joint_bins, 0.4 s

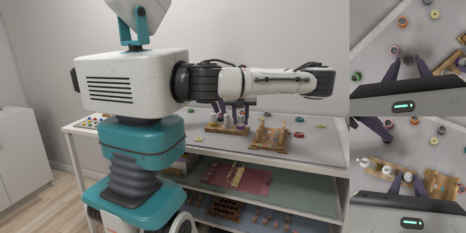R joints 80 55 -87 118 -117 72 -128, 499 -197 66, 41 11 -91, 26 -97 0, 37. L joints 91 1 -101 57 -93 63 -151, 620 -52 58, 29 -17 -94, -50 -87 0, 53. Torso joints 360. Base. Camera -515 -503 476, 79 52 -33, 52 -85 -9

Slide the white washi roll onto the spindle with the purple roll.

128 128 128 128 128 128 128 68 117 125 123 122 123 119 127 106 128 128 128 128
